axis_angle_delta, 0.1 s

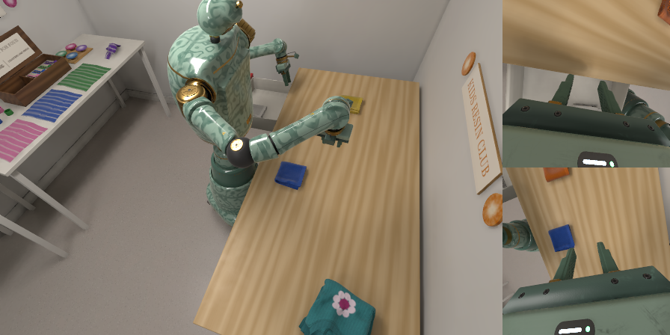R 549 -195 1156, 3 34 -94, 100 -8 1, 40. L 209 483 866, 34 -25 -91, -1 -96 27, 46. Base. Camera 562 -883 1894, -27 54 -80, 94 34 -8

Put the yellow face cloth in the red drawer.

right position: 0.0 0.0 0.0
left position: 4.5 0.0 0.7; rotation: 0.69 -0.69 0.21 2.3
base: 0.0 0.0 0.0
